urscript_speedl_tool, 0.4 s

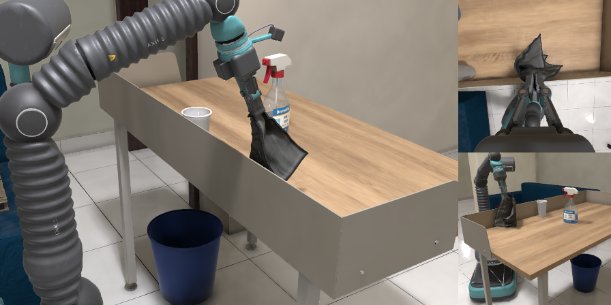R 57 351 1063, 33 93 18, 48 0 -88, 4. Camera 1322, 0 39 92, 100 -1 0

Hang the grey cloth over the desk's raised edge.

speedl(in_tool([-0.195, -0.004, 0.031, -0.01, 0.02, 0.02]), a=5)
rq_move(255)
